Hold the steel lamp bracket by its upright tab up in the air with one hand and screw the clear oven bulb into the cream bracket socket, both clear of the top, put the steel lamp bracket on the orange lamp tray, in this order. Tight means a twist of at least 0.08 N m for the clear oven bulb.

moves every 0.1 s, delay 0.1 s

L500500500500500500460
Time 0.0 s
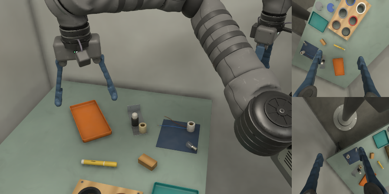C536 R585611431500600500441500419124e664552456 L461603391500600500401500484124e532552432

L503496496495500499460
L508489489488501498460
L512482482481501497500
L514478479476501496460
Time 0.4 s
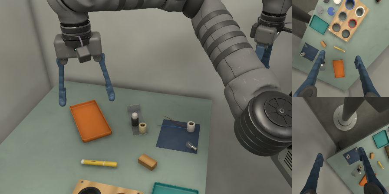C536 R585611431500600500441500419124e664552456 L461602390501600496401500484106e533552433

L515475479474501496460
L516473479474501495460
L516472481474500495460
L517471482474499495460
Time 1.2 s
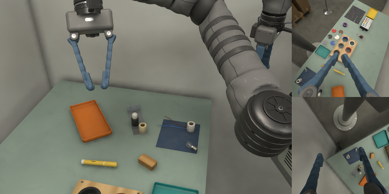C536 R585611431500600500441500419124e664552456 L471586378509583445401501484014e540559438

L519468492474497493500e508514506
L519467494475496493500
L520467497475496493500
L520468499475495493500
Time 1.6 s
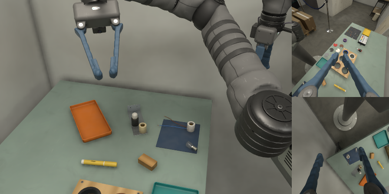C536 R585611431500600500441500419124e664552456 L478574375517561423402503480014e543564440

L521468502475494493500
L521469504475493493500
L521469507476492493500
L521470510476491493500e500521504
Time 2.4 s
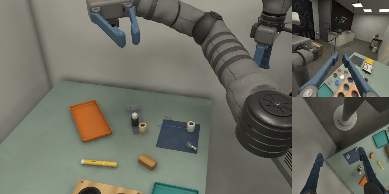C536 R585611431500600500441500419124e664552456 L491556379536514408407503464014e545577444

R498502500500505500460 L521479524478486493500
R495504499500513501460 L521481526479485494500
R491507499500520501500 L521484529480484494500
R488509498500523501460 L520486531480483495500e486539496
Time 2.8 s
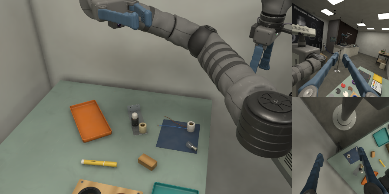C536 R584612431500600500437500422123e664552456 L497549386549490413413500451014e543588444

R486511498500525501460 L520489534481482496500e483541494
R485512497501525502460 L519492537482481496500e480546491
R485513498501526502460 L519495540483479497500e473555485
R484513497500525502465 L518498542484478498500e470556481
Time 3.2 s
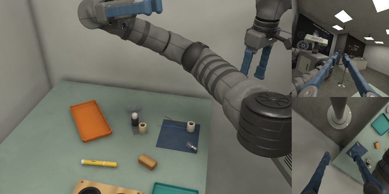C536 R580615431499600500419499441075e660555457 L504545396562470428423492437014e538600443

R483514498500525502500 L518500544485478500500e466556475
R483515497500525502500 L518504547486477501500e464553471
R483515497500526502500 L518508550488477503500
R483515497500526502500 L517512552489476505500
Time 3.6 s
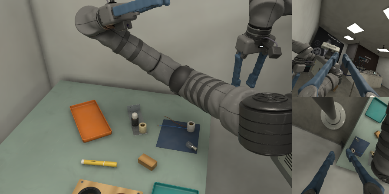C536 R575620430497600502405497469040e656559457 L510544412578458453442480421014e529618436

R483515497499526502500 L516517553491476508500
R483514498500525502500 L515522553492476510500e459531460
R483515497499525502500 L514527553494478513500e458526458
R483515497500525502500 L513532553495479515500e459519459
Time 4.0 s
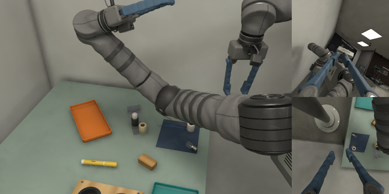C536 R569625429496600502400496497040e651563457 L516550428590462478465468412014e517630426

R483515497499526503500 L512537551495481518500e461511461
R483516497499525503500 L510542548496483520500
R483516498499525503500 L508546545497485522500
R484516498499525502500e485519499 L506550542498487523500
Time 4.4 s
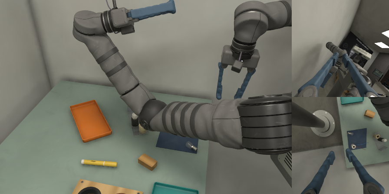C536 R564629428494600503403494522040e646568457 L519559443597476497487460409014e505635413

R484516498499526502500 L503553539498489524500
R484516498499526502500 L500556537498491525500
R484516497499525503500 L497558534498493525500e471482474
R484516498499525503500 L494561531499494526500e475480477
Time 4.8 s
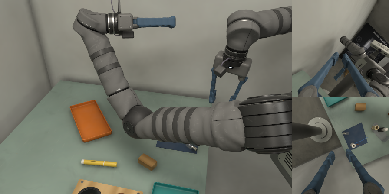C536 R559635427493600503415492551040e641574456 L521578457599505510511458410014e493632402

R485516498499525503500 L491563529499496526500e478479481
R485517498499525502500 L488564526500497527500e480478483
R485517498499525502500 L484566524500499527500e483477487
R485517498498525503500 L482566521500500527500
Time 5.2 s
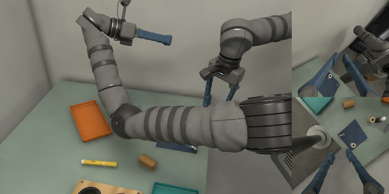C536 R554640426491600504432491573040e637579455 L518598466594532513526462411014e486626396

R486517498498526503500 L479567519500502526500
R486518498498526503500 L477566517500503526500
R486518498498525503500 L474566516500505526500
R486518498498525503500 L472565514500506526500e498486506
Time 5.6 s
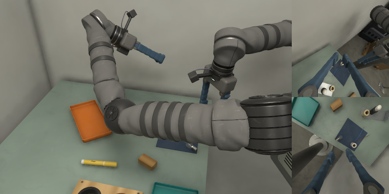C536 R549646426490599505456491589040e634585454 L512619473581557511533470410014e482619394

R487518498498525503500 L471565513500508525500
R487519498498525503500e491524495 L470564511499509525500
R488519499498525503500 L469563510498510524500
R489520499498525503500 L468561508497511524500
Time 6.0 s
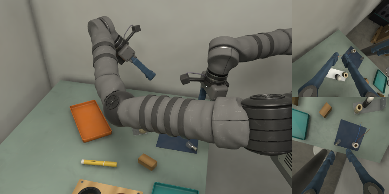C536 R545651425489599505478492597040e630591452 L504637476566575505532478408014e482614396

R489520499498525503500 L468558506496512523500
R489520499498525503500 L468553504496512522500
R490520499498526504500 L470546502495512520500
R491521499498526504500 L472538501495510517500e508490516
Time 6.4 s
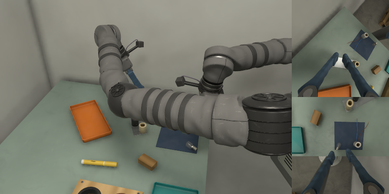C536 R542657425487599506506495600040e628598450 L494656479546589495525481405014e484611402

R492521499497525504500e497516496 L477529500496509514500e507490514
R493521500497525504500e498515496 L481522499496507511500
R493520500497525503500 L486516499497505508500
R495519500497525503500 L490512500498504506500
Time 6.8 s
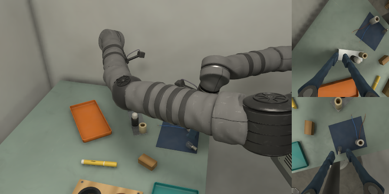C536 R539664425485599507537499593040e627604449 L486668479529595485518479404014e487609407

R496516500497522503500e500511498 L493508500
R498513500498516503500e501505500 L496504500
R499509501499510502500e501501501
hold
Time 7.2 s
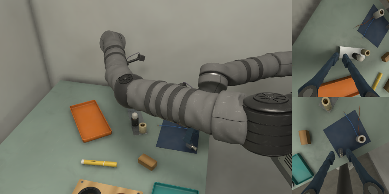C536 R538669425484598508557503582040e627608448 L483670479525595483516479404014e488608409

hold
hold
hold
R500511499499500499500 L501510499
R501520499 L501520499500500501500
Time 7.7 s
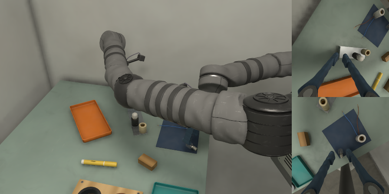C536 R538670425484598508560503580040e627608448 L483670479525595483516479404014e488608409

R500527500 L501527499
R500526501 L501526499
R500520501 L501520500
R499514500 L500514500500500500500
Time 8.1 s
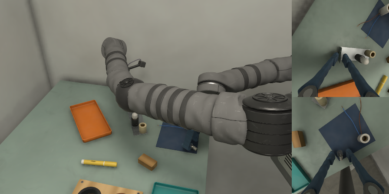C536 R538678425485599507560503580040e627612447 L484678478524596483516479404014e489612408

L500508500
hold
hold
R500500500500500500476 L500500500500500500486
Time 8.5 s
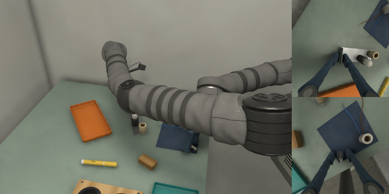C536 R537681425485599507560503580040e627614446 L484681478524596483516479404014e490613409

hold
hold
hold
hold
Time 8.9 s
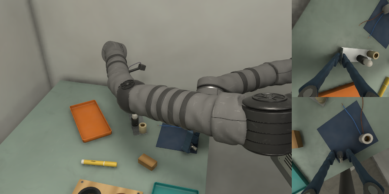C536 R537681425485599507560503580035e627614446 L484681478524596483516479404001e490613409

hold
hold
R500494500 L500497500
R500487500 L500495499500501500500
R499476501 L500491499
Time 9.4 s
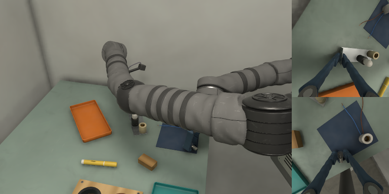C536 R537680425485599507560503580021e627614446 L484681478524596483516479404001e490613409

R498468502 L500490498500502500500
R497463503499499500500 L501489499
R495460503500498501500 L501488499
R494460504500497502500 L501485499
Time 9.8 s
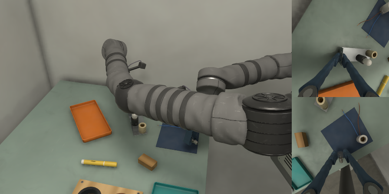C536 R537673425484598507560503580021e626608447 L484678478523596483515479403001e488612408

R492460506500496504500 L501480499499500499500
R491461508500495505500e503484505 L501471497499498498500
R489462510501495506500 L502463494498495497500
R488463510501494507500 L503461491498489494500
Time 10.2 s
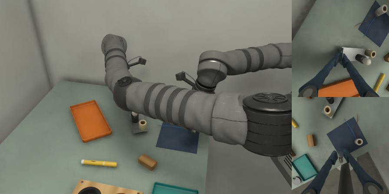C536 R535659427481598507556505582021e626601449 L484672477524596483515479403001e487609407

R486463512501493508500 L505465488498484491500
R484465514501492508500 L505472487497480489500
R482466515502491509500 L506478486497479488500
R481468516503491510500 L506484485496478488500
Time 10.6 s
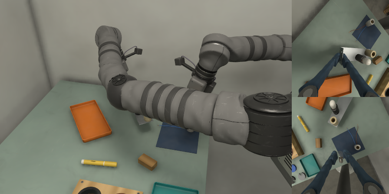C536 R531649430474596506551508586021e628596450 L485662475531594485525477406001e483606403

R481471516503491511500 L507488485496478488500
R481474517503491511500 L507491484495478489500
R481476517503491511500 L506493484495478489500
R481478518503491511500 L506494484494479488500
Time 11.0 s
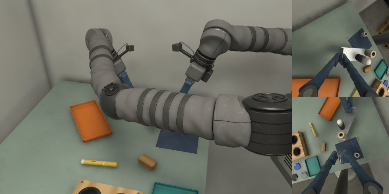C536 R524638436462592505539511591021e629594451 L487657470547588493545469417001e480608395

R481481518503491511500 L506496484493479488500
R481484517504492510500 L506497484493479488500
R482486517504492510500 L507499484492479489500
R482488516504492511500e503512501 L507499484492479489500
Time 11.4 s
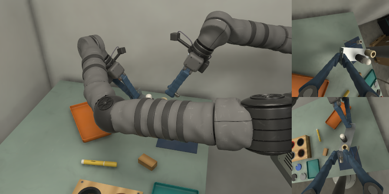C536 R518631441451587504529512595021e630594452 L489655465559581500559457432001e477612386

R483489517504492511500e504515502 L507500484491479489500
R484491517505492511500 L507501484491479489500
R484492517505492511500 L507502483490479489500
R485494516505492511500 L507503483490480489500
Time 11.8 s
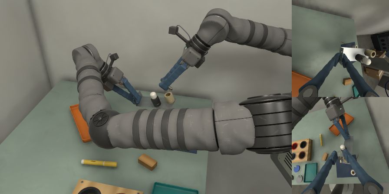C536 R513628447441581503519510598021e631598452 L491656460567574507567445451001e475616376

R486496516505492511500 L507503483489480489500
R488499516506493511500 L507504483489481489500
R490501515506493511500 L507505482488481489500
R493504513506494511500 L507505482488481489500
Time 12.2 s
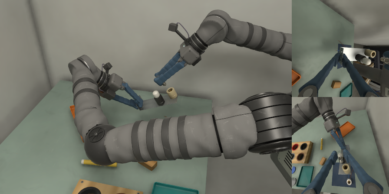C536 R508626452432574501509507599021e632602453 L493657455572568515569432474001e474619366

R497506510505494510500 L507506481487481489500
R501509507504496507500 L508507481486481490500
R504510505 L508507481486482490500
R503508503501499502500 L508508481486484491500
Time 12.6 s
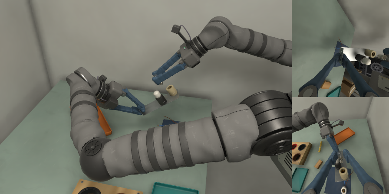C536 R507628456425566501502501600021e636609453 L496659449575562522564423498001e473619355

L507507481488485491500
R501502501 L506507484490488492500
L505506486492491494500
Le500497488
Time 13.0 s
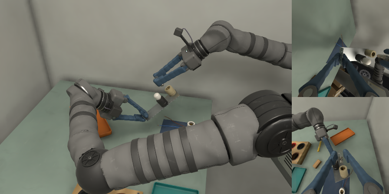C536 R508630456423564501501500600021e638611454 L498661443577558527555419520001e473619346

hold
hold
hold
hold
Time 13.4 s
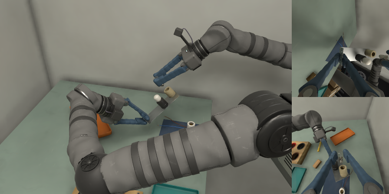C536 R508630456424564501501500600021e638611454 L499662441577557528551418526001e473618343

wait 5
R503503500503498503500 L500500500500499499500
R506505499505496505500
R509508499
R509509499
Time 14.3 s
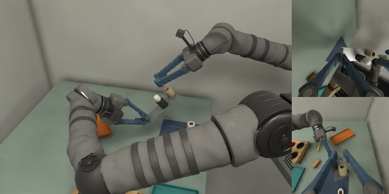C536 R509631456422562501499497600021e639613454 L499663441577557528551418526001e473618343

R508510500
R507509500
R507508500
R507508500
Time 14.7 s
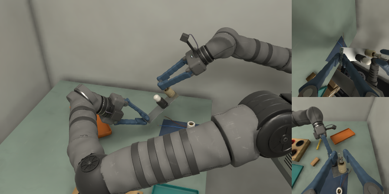C536 R511634456421561501498496600021e643616455 L499663441577557528551418526001e473618343

R506508500
R506507500501501500500
R504505500505506500500
R503503501510511499500
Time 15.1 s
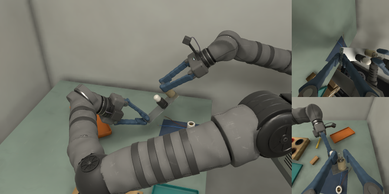C536 R513636456421561501498496600021e645618455 L499663441577557528551418527001e473618343

R501501501513516499500e495489502
R500500501515517500500e492481502
R500499501511513500500e493482502 L500499499500500499500
hold
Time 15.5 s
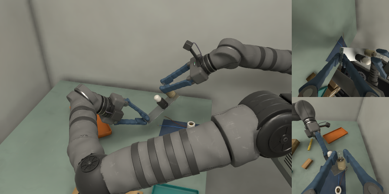C536 R514637456423560523515482597021e644616456 L499663441577557528551418526001e473618343

hold
hold
R500500500501500500500
hold
hold
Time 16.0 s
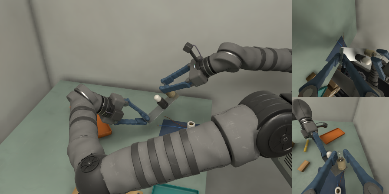C536 R514636456424559528519479596021e643613456 L499662441577557528551418526001e473618343

hold
R500500500500500500512
hold
hold
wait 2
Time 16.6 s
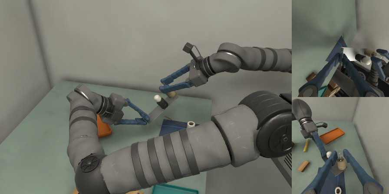C536 R513636456424559528519479596021e643613456 L499663441577557528551418526001e473618343

hold
R504498500499501497500e499488503 L502498501500500502500
R512497500496503490500e496466506 L505494501501500508500
R520495500493506484500e494447507 L509490500501500513500
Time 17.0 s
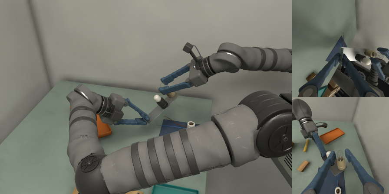C536 R514636457424559528519479596033e643613456 L499662441577557528551418526001e473618343

R525495499491507480500e492438505 L512486499501500516500
R528496499490508478500e491441501 L513485499500500516500
R530497500489507478500e490449497 L513484500500501516500
R531498500489507478500e490459495 L514484500501501516500
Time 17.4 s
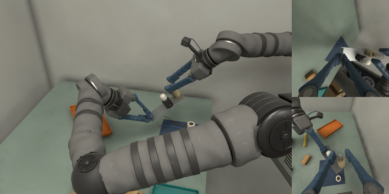C536 R520635456438574527522483596033e641596458 L502659441567569528564427526001e473614340

R531499499489506478500 L515484500501501517500
R531500499488505477500 L516483500501500517500
R531500499488505477500 L516483500501500517500
R531500500488504478500 L517482500500500516500
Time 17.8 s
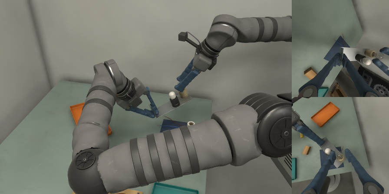C536 R530635456460589521525489596033e638584456 L507654441552580528577441526001e472610339

R530500498488504478500 L518482500500501516500
R530500499487503478500 L519481500500501516500
R530501499487503478500 L520481500501501516500
R525500499489502482500 L517485499501500513500
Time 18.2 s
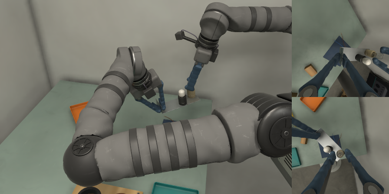C536 R540635456483598510528495596033e634577453 L512649441536589528587457526001e470602342

R516499499493501488500 L511490499501500508500
hold
hold
hold
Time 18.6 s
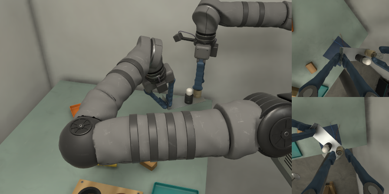C536 R546635456499600500529500596033e630573450 L517645441525593528591468526001e469594345

L500499500500500500500
hold
hold
hold
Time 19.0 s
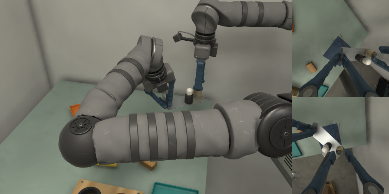C536 R546635456500600500529500596033e629573449 L516645441524593528591468526001e469594345

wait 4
R500499499
R500498498500500499483
hold
hold
hold
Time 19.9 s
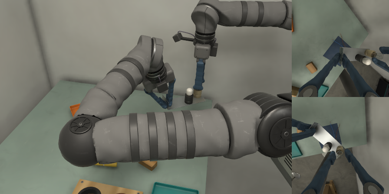C536 R546634456501600500529500596028e629573449 L516645441524593528591468526001e469594345

R500499500
hold
R500499500500504500500
R500500500501523500500
R500500500501546500500
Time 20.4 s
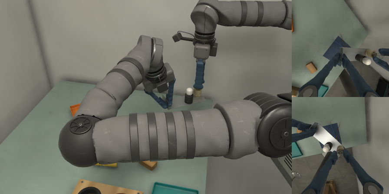C536 R546634455501600500531500595021e629573449 L517645441524593528591468526001e469594345

R500500500501564500500e500510502
R500500501501572501500 L501500500
R500500501501575501500
R500500501501576500500
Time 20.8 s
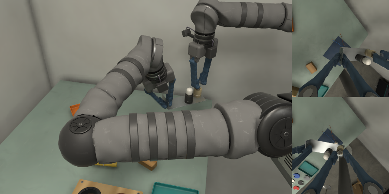C536 R546634455501600500583499556021e629575449 L517645441524593528591468526001e469594345

R500500501500576500500 L500500500
R500500501500576500500e499513502
R501500501500576501500e500515502
R501500501501576500500e499515502
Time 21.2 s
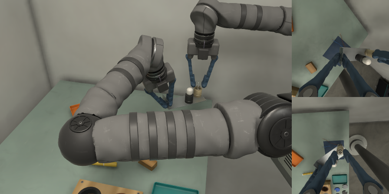C536 R546635455501600500597499477021e628578449 L517645441524593528591468526001e469593346

R501500501501576500500
R501500501501576500500
R501500501501576500500
R501500501500573500510e500507500
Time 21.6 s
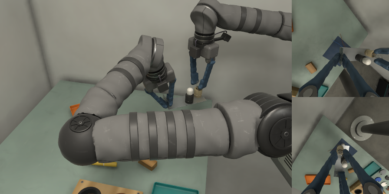C536 R546635455501600500549500413021e628583450 L517645441524593528591468525001e469593346

R501500501500553500500
R501500501500531500500
hold
R500500499500500500500
